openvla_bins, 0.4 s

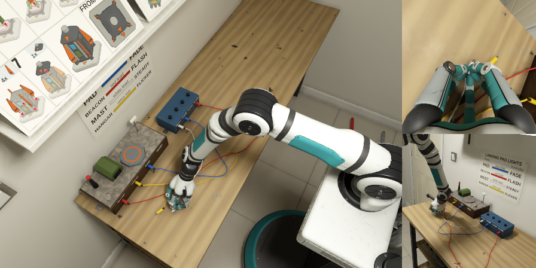R -102 291 1210, -29 84 46, -63 -53 57, 7, tips 0 -12 145, 12 -4 146, 8 9 146, -5 11 146, -11 -7 145. Base. Camera 1190, -4 -54 -84

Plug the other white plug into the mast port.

128 125 124 128 128 128 0 128 128 128 128 128 128 128 128 128 128 128 128 128 128 128 128 128 128
